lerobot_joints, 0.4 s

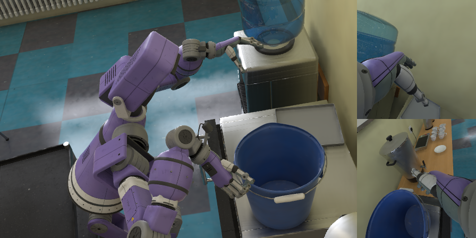R joints 141 82 -74 141 -103 107 -19, 415 -307 335, 75 30 -58, 9 -93 -36, 0, tips 64 96 80, 23 80 105, 4 84 111, -14 78 106. L joints 63 43 -5 139 28 -87 87, 523 215 330, 70 -50 -51, -70 -62 -35, 96, tips 15 12 123, 21 -106 124, 4 -106 125, -13 -107 122. Torso joints 432. Camera 346 -1193 1457, -7 71 -70, 98 -7 -17
{"right_j1.pos": 141.5, "right_j2.pos": 82.1, "right_j3.pos": -73.7, "right_j4.pos": 141.3, "right_j5.pos": -102.8, "right_j6.pos": 106.6, "right_j7.pos": -19.4, "right_grip.pos": 0, "right_thumb_x.pos": 64.4, "right_thumb_y.pos": 95.5, "right_thumb_z.pos": 80.0, "right_index_x.pos": 23.0, "right_index_y.pos": 80.3, "right_index_z.pos": 104.9, "right_middle_x.pos": 4.5, "right_middle_y.pos": 84.0, "right_middle_z.pos": 111.5, "right_ring_x.pos": -13.6, "right_ring_y.pos": 78.0, "right_ring_z.pos": 105.7, "left_j1.pos": 62.8, "left_j2.pos": 43.4, "left_j3.pos": -4.7, "left_j4.pos": 139.4, "left_j5.pos": 28.3, "left_j6.pos": -86.8, "left_j7.pos": 87.0, "left_grip.pos": 100, "left_thumb_x.pos": 15.0, "left_thumb_y.pos": 12.0, "left_thumb_z.pos": 123.1, "left_index_x.pos": 21.1, "left_index_y.pos": -105.6, "left_index_z.pos": 124.2, "left_middle_x.pos": 4.0, "left_middle_y.pos": -106.2, "left_middle_z.pos": 125.3, "left_ring_x.pos": -12.6, "left_ring_y.pos": -106.9, "left_ring_z.pos": 121.5, "t1.pos": 431.6}

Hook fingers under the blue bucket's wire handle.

{"right_j1.pos": 133.8, "right_j2.pos": 96.5, "right_j3.pos": -78.5, "right_j4.pos": 138.0, "right_j5.pos": -107.2, "right_j6.pos": 82.3, "right_j7.pos": -43.5, "right_grip.pos": 0, "right_thumb_x.pos": 64.3, "right_thumb_y.pos": 95.7, "right_thumb_z.pos": 80.2, "right_index_x.pos": 23.0, "right_index_y.pos": 80.9, "right_index_z.pos": 105.1, "right_middle_x.pos": 4.4, "right_middle_y.pos": 83.8, "right_middle_z.pos": 111.4, "right_ring_x.pos": -13.6, "right_ring_y.pos": 78.0, "right_ring_z.pos": 105.6, "left_j1.pos": 60.6, "left_j2.pos": 44.7, "left_j3.pos": -1.6, "left_j4.pos": 139.9, "left_j5.pos": 30.4, "left_j6.pos": -85.9, "left_j7.pos": 86.4, "left_grip.pos": 100, "left_thumb_x.pos": 15.0, "left_thumb_y.pos": 12.0, "left_thumb_z.pos": 123.1, "left_index_x.pos": 21.1, "left_index_y.pos": -105.6, "left_index_z.pos": 124.2, "left_middle_x.pos": 4.0, "left_middle_y.pos": -106.2, "left_middle_z.pos": 125.3, "left_ring_x.pos": -12.6, "left_ring_y.pos": -106.9, "left_ring_z.pos": 121.5, "t1.pos": 431.6}
